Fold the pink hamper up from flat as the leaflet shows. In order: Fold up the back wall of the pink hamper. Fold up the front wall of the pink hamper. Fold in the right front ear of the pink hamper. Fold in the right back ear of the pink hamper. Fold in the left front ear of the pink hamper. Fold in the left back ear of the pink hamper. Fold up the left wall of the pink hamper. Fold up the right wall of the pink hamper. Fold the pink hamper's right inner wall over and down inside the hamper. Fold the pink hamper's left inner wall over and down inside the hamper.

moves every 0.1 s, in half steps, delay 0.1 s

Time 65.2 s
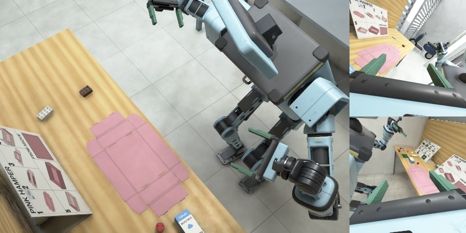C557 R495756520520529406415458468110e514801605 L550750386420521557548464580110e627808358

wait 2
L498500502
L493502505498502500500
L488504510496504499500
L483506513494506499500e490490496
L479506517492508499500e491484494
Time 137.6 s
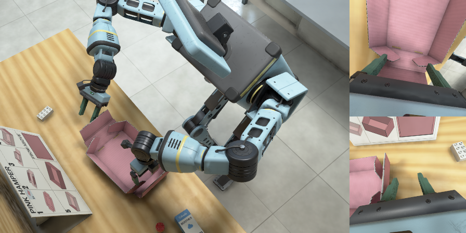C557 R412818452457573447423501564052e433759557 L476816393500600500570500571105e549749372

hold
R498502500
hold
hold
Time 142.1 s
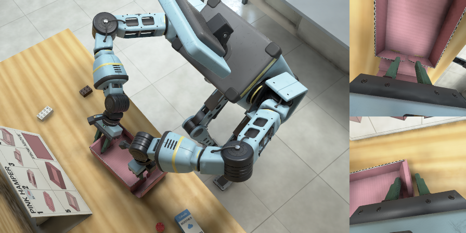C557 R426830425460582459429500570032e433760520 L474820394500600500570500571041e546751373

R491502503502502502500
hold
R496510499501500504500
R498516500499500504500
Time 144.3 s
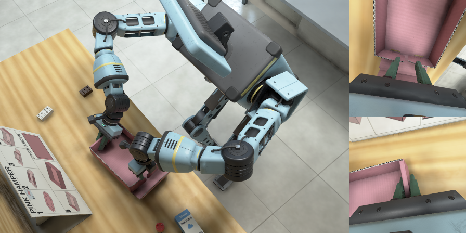C557 R425831426459581458429501570016e433760521 L474820394499600500570501572041e546751373

R496536499
hold
R496534499492502511500
hold
hold
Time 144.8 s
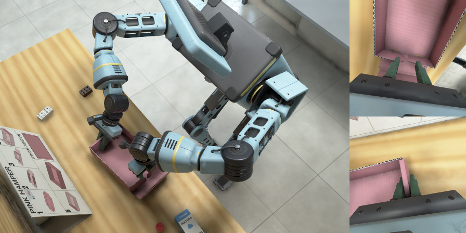C557 R425831426460582458429501570013e433760520 L474820394500600500570500572041e546751373

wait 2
R496524499494502509496
R496512497497502506500
R496500497497502506500
R497490495497502506500
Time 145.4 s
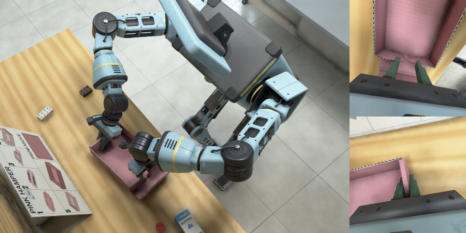C557 R425831426461583460429501570011e433760520 L474820394500600500570500572041e546751373

R497488495497502506497
hold
R497496495
hold
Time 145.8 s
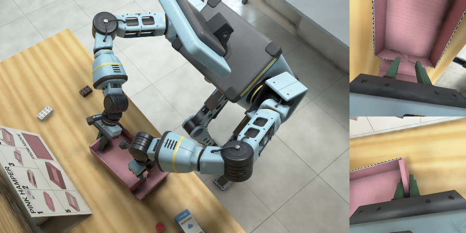C557 R425830426460583461429499571010e433759520 L474820394500600500570500571041e546751373

hold
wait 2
R496506497
R496514497493500505500
R498520500491502507500
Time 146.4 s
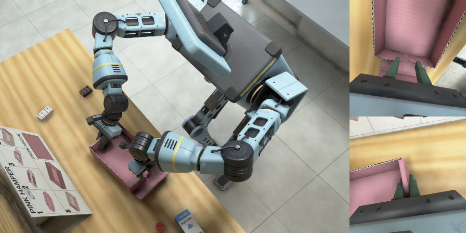C557 R425830426460583461429499570010e433759520 L474820394500600500570500571041e546751373

R498520500492502509500
R498528500492502509500
R498534500
R500534500492502509500
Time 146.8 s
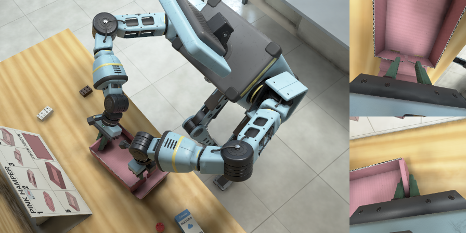C557 R425831426460582459429500570010e432761521 L474820394500600500570501571041e546751373

hold
hold
R498534502492502513500
R498536502487502514500
R498536502487502516500
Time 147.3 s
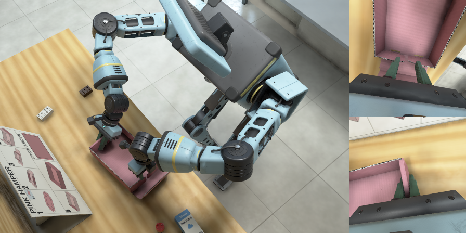C557 R425831426459581458429500570010e432761521 L474820394500600500570501571041e546751373

R499540504485502514500
R499544506483504513500e495530505
R501546508486504512500e493532505
hold
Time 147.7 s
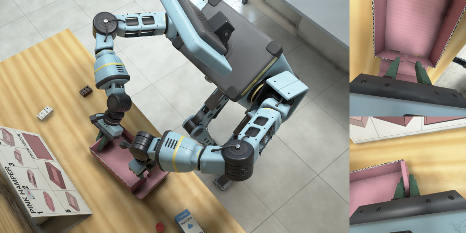C557 R424829425454576454428499569010e432761521 L474820394500600499570501572041e546750373

hold
R502554511491506505500
hold
hold
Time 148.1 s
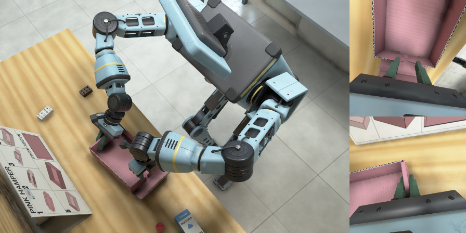C557 R424829425453575453428499569010e432761521 L474820394500600500570500571041e546751373

hold
R502544511498504498518
R502532511503506492500
R501516506505504493500
R498498502504500499500
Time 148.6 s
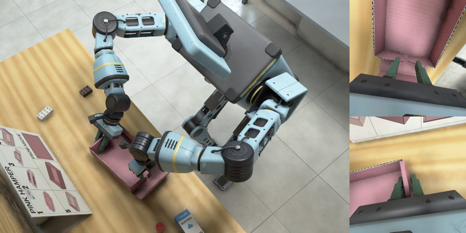C557 R425830426458580457429501571028e432760521 L474820394500600500570500571041e546751373

R494494499502500502500
hold
hold
hold
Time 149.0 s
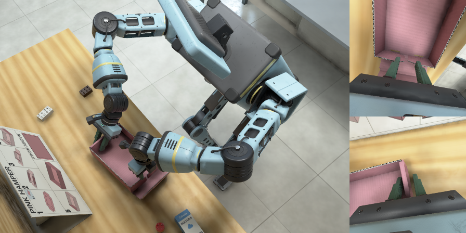C557 R425829426459582460429500571028e433759520 L474820394500600500570500571041e546751373

R500502498498500500472
hold
hold
R498500500
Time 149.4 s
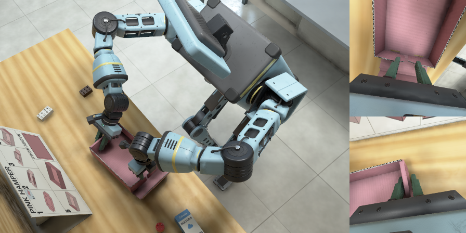C557 R425829426459581459429500571013e433759521 L474820394500600500570500571041e546751373

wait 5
R498502500
hold
hold
hold
R498506500498502502507
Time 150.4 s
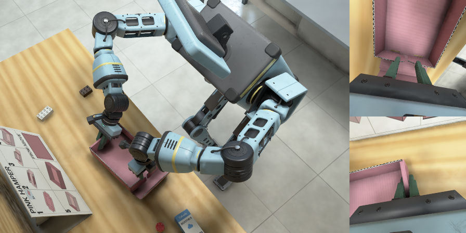C557 R425829426459581459429500570009e433759521 L474820394500600500570500571041e546751373

R498512500495502503500
R498518502495500505500
R500524502495500505500e498508502
R500530502495502505500
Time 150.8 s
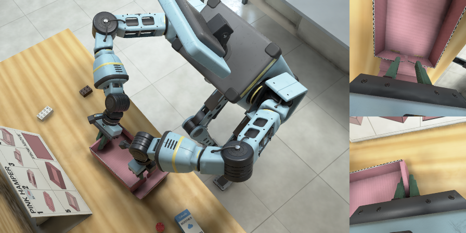C557 R425830426457580457429500570010e432760521 L474820394500600500570500571041e546751373

R499534504495502505500
R499540504495500507500
R499544504492500509500
R499546504
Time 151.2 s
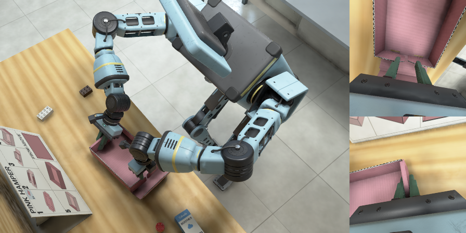C557 R425830426456578456429500571010e432760521 L474820394499600500570501571041e546751373

hold
hold
hold
R501540504 L498504498500502498511
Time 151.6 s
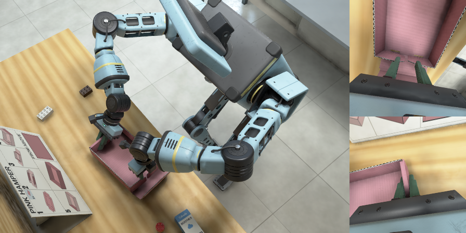C557 R425830426456578456429500570009e432760521 L474820394499600500570501571041e546751373

R499536504 L498498498
R499530504 L498496500
R499526504 L498490500500498500500
L498478500501486508500
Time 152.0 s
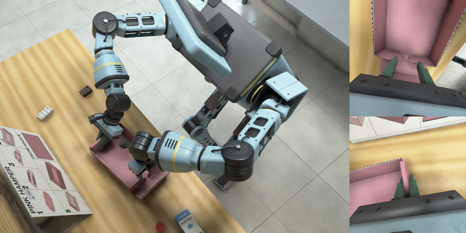C557 R425830426456578456429500570009e432760521 L474819394500600500570500571051e546751373

L500472498499472516500
L503466496499468518500e534470492
L505462497501466518500
L509462495501466518500
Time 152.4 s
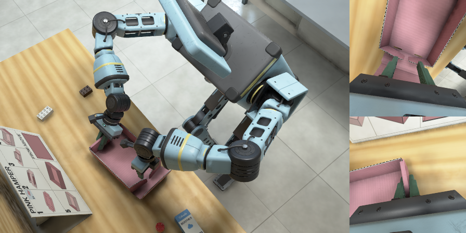C557 R425830426456578456429500571009e432760521 L474814394491600499557506582052e551746372

L514464490501468516500
L519470485501468516500
L523478482499466518500e554494481
L528486478499466518500e555508477
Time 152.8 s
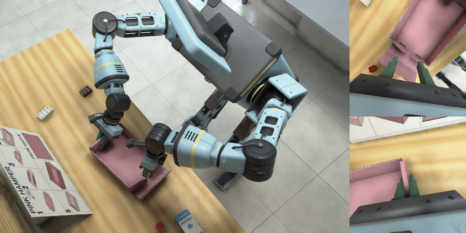C557 R425830426456578456429501571009e432760521 L478806392479598495534512593052e561741369

L530490477501468516500e553520475
L531494473501468516500e553526475
L531496473499466518500
L529500473499466518500
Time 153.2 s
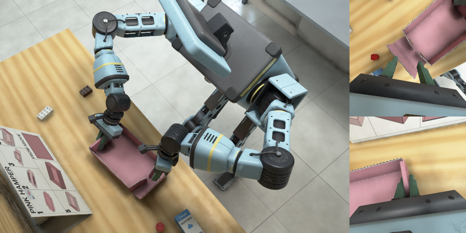C557 R425830426456578456429501571009e432760521 L484803387468594489508515599052e573745364

L527504472499466518500e545522485
L525510470499468516500e542534483
L525514470501468516500
L523518470501466518500
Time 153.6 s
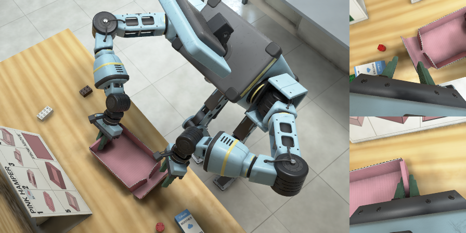C557 R425830426456578456429501571009e432760521 L491804381459589479481515597052e583749361

L519522473499466518500
L510530479499466516500
L498536486499468516500
L490540488499468518500
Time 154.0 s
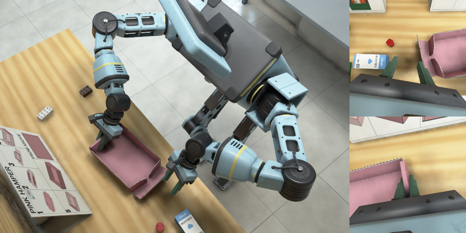C557 R425830426456578456429500571009e432760521 L495808375455583468455510589052e588754359

L486538487501466518500e474518498
L486534489501466518500
L481524495499470516500
L455506500498480510500
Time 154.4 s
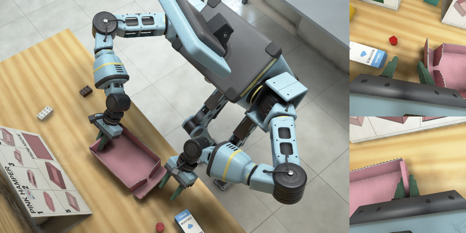C557 R425830426456578456429500571009e432760521 L493816373453577456434503575052e583759358

L430486506499492504500
L429478514e434484517
L440476520e444478519
L449480524
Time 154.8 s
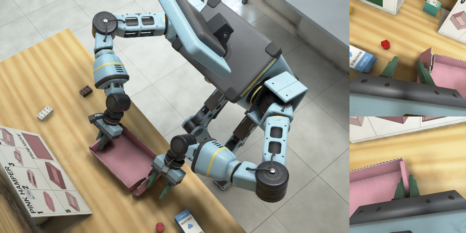C557 R425830426456578456429501571009e432760521 L481815374454574452427500569052e570758360

L454488529
L458498531
L462506534
L464512532
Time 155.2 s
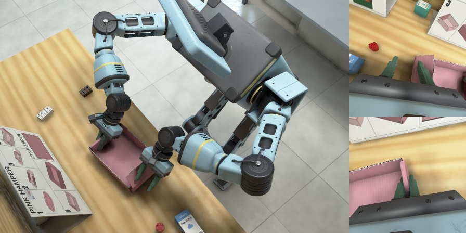C557 R425830426456578456430500571009e432760521 L471812380454574452428500569051e559756365

L467516529e460500520
L474522524
L481526519
L486530512
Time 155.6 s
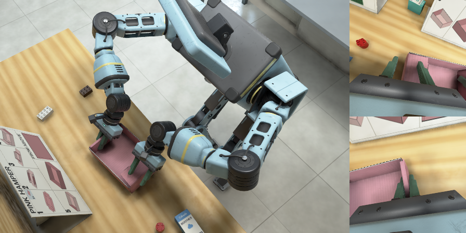C557 R425830426456578456430500571009e432760521 L465815386454574451427500569051e551757369

L493534505502500498500
L498542498507500495500
L503548494510502490500
L508548489512500488500
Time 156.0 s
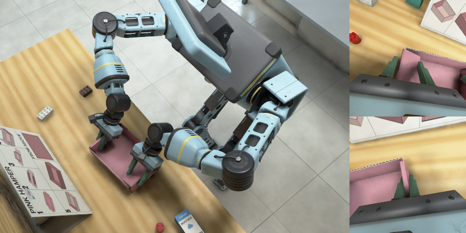C557 R425830426456578456430500571009e432760521 L463821388455576453427499569052e548761369

L513554486511500486500
L513544486
R500526502492500509500
L501504496500498498500
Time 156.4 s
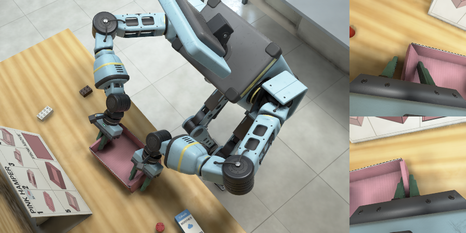C557 R425830426456578456429500571009e432760521 L465829386460582459428499569052e549765368

hold
hold
L501502494500500500460
L503502492500500500460
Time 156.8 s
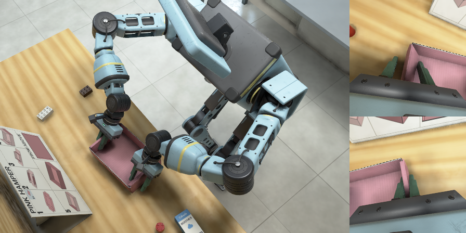C557 R425830426456578456429500571009e432760521 L465829386461582459427499569052e549765368

L503502492498500500460
R497526504 L504502489496500499461
hold
hold
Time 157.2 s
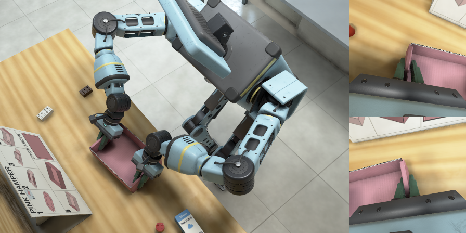C557 R425830426456578456429500570009e432760521 L465829386461583460428500569013e549765368

hold
hold
hold
hold
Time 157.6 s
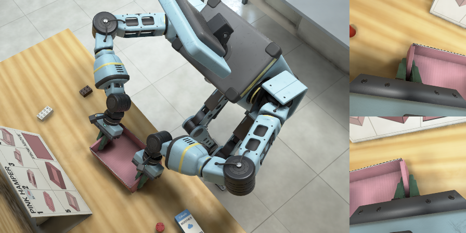C557 R425830426456578456429500571009e432760521 L465830386460582459428500570009e550765368

hold
hold
hold
L498504498497498504507
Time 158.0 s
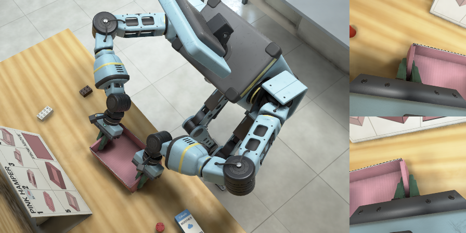C557 R425830426456578456429500571009e432760521 L465830386461582459428500570008e550765368

L498510498495498505500e498500502
L499516496493498507500e498500502
L500522498493500507500e496512501
L500528498491500507500e496520499
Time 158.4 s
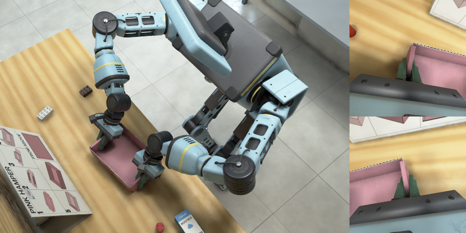C557 R425830426456578456429500571009e432760521 L465830386459581458428499569009e550764368

L500534498490500509500e496522499
L500538498488500510500e496522499
L500542498488500510500e494526501
L502542498e494526501
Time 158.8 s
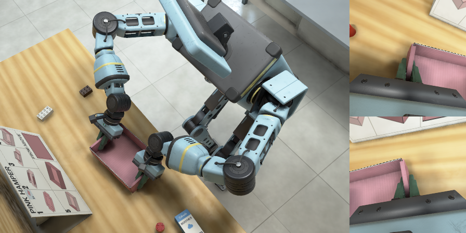C557 R425830426456578456429500571009e432760521 L465830385458580457427499569010e549765368

Le494524501
L502542498486500508500
hold
hold
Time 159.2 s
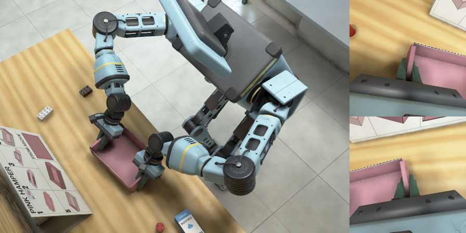C557 R425830426456578456429500571009e432760521 L465830385458580457427499569010e550765368

hold
R498516502492500509540 L502524500488500508540
R500506502492500509540 L500508502486500510540
R500502502492500509540e499500504 L500500500486500510540
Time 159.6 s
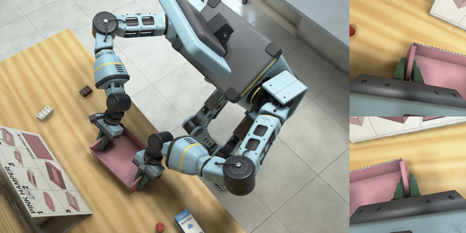C557 R425830426456578456429500571019e432760521 L465830386458580457428499569023e550765368

R500496502493500507534 L500494502488500510529
R502474502 L502474502
R505446505e500494510 L505446507e508468501
R514422511e506458523 L512418512e512448502
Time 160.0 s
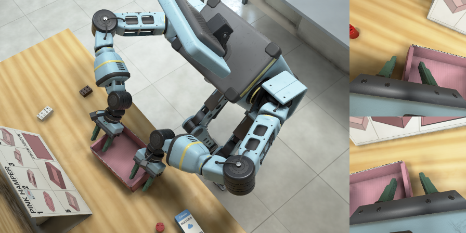C557 R425825427454576454430500571060e432758523 L466826386456577454427500569060e550764368

R517414521e509444530 L521410518
R516414537e509450544 L540414517
R513426555e506464560 L557424512
R507438568e505472578 L570436508
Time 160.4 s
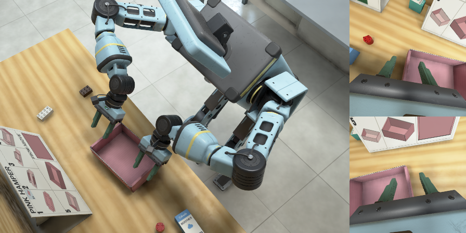C557 R428807433453575453429500571060e434749530 L473807390454575453428499569060e555753368

R504448574e505488580 L576446507
R501464565e500510573 L568464504
R500478549e499516555 L551478501
R498492526 L526492500
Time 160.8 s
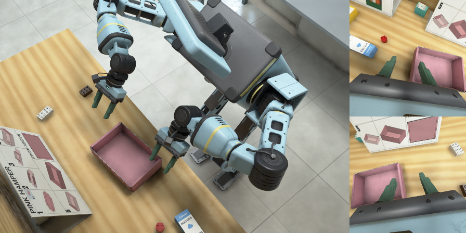C557 R429797447453575453429500571060e434747546 L487797391454575453428499569060e567747365

L508498499
hold
R500502500
hold
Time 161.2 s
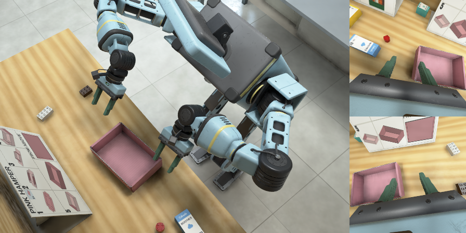C557 R429796449453575453429500571060e435748550 L489796391455575453428499569060e570746364

hold
hold
hold
hold
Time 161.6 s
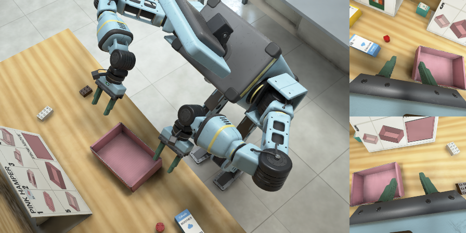C557 R429796450453575453429500571060e435748550 L489796391455576453428500569060e570746364

hold
hold
hold
hold
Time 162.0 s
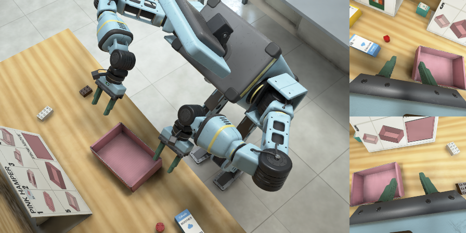C557 R429796450453575454429500571060e434748550 L489796391455576453427500569060e570746364

done
